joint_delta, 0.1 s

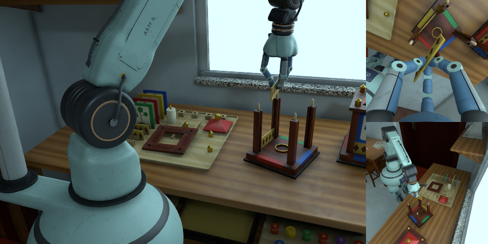R joints 32 31 84 5 63 60, 476 -286 273, 0 5 -100, -9 -100 -5, 1, tips 0 -9 147, 6 5 145, -5 5 146. Torso joints 322. Base. Camera -539 -408 660, 82 35 -45, 36 -93 -6

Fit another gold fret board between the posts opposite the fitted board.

R542552405500544559499t500514493i487491491m515490490 B500500500
